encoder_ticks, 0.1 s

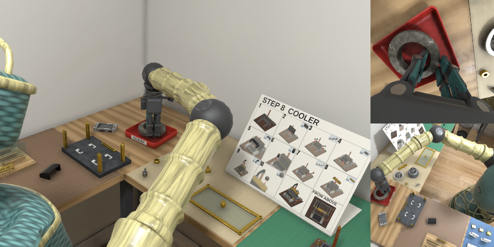R joints 110 15 63 61 117 82 -73, 945 -51 47, 0 0 -100, -92 -39 0, 30. Torso joints 423. Camera -397 -453 820, 87 18 -47, 23 -97 6
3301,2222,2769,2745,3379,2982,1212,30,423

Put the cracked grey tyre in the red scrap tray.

3296,2225,2767,2752,3376,2973,1215,0,423
